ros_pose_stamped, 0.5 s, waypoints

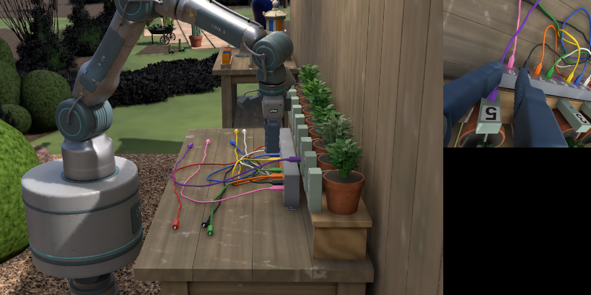R 553 -237 169, 1 22 -98, 2 98 22, 22. Base. Camera 425 -1588 610, 0 95 -31, 100 -1 -3
pose: {position: {x: 0.5534, y: -0.2374, z: 0.1688}, orientation: {x: 0.013, y: 0.994, z: 0.110, w: 0.003}}
gripper: {position: 0.0220}
base: {forward: 0.0000, left: 0.0000, turn_left: 0.000}

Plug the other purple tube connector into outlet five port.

pose: {position: {x: 0.4438, y: -0.0869, z: 0.1683}, orientation: {x: -0.180, y: 0.977, z: 0.109, w: -0.018}}
